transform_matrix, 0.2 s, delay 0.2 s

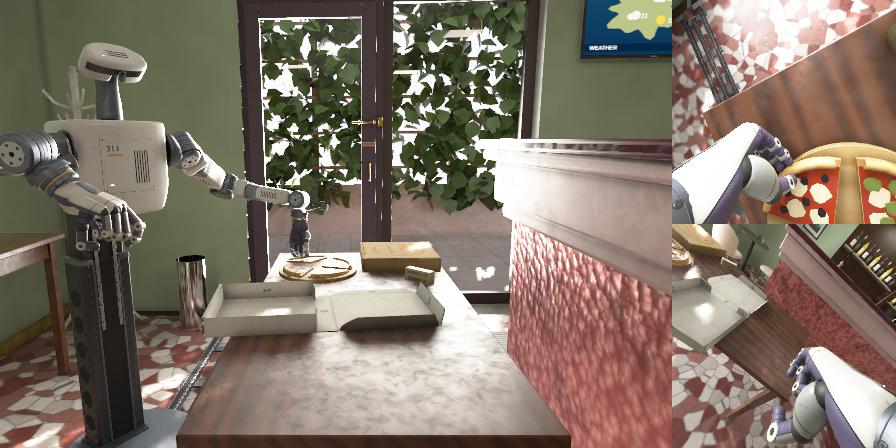R 565 -301 1084, 6 6 -100, 76 64 8, 28, tips 16 17 107, 16 77 108, 6 44 74, -9 40 66, -21 39 60. L 293 588 843, 52 -48 -71, 52 -48 71, 10, tips 15 -30 124, 21 -55 126, 4 -55 125, -13 -50 121, -28 -52 109. Base. Camera 1383 -730 1282, -57 80 -18, 81 58 -1
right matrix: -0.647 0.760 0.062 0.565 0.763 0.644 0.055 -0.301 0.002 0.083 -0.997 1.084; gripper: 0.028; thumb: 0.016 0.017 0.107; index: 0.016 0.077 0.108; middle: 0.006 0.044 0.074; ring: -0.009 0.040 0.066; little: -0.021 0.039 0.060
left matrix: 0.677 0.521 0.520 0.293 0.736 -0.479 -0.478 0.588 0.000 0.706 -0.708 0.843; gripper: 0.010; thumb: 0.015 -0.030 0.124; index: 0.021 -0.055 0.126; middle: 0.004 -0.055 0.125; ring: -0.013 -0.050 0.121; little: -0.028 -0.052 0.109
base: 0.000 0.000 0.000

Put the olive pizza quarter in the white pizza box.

right matrix: -0.647 0.760 0.062 0.565 0.763 0.644 0.055 -0.301 0.002 0.082 -0.997 1.084; gripper: 0.029; thumb: 0.016 0.016 0.106; index: 0.016 0.077 0.107; ring: -0.010 0.040 0.066; little: -0.021 0.039 0.059
left matrix: 0.677 0.546 0.494 0.293 0.736 -0.499 -0.457 0.588 -0.003 0.673 -0.739 0.875; gripper: 0.000; thumb: 0.016 -0.039 0.122; index: 0.021 -0.049 0.123; middle: 0.004 -0.054 0.124; little: -0.028 -0.053 0.109
